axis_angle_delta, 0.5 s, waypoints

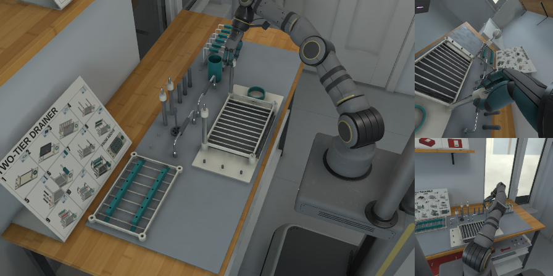R 522 -224 200, 0 0 -100, 29 96 0, 17, tips 12 24 104, 20 54 105, 5 54 105. Base. Camera 156 947 1141, 25 -63 -74, -93 -37 0

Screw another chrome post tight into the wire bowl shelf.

position: -0.1 0.0 0.0; rotation: 0.00 0.00 -1.00 53.6; gripper: 0.2; thumb: 0.2 1.7 -0.5; index: -0.2 -0.9 -0.3; middle: 0.0 -0.7 -0.2
